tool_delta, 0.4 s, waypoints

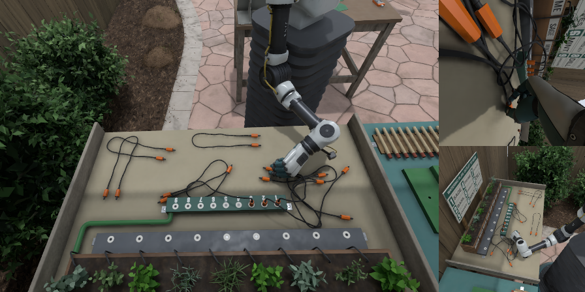R 166 745 397, -70 67 24, -32 0 -95, 3, tips 15 35 124, 15 61 127, 6 43 74, -10 40 65, -21 39 59. Base. Camera 758, -4 83 56, 100 4 0

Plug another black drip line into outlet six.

R483499489502501501497t501514496i502484495m500500496r500500495l502501495 B500500500
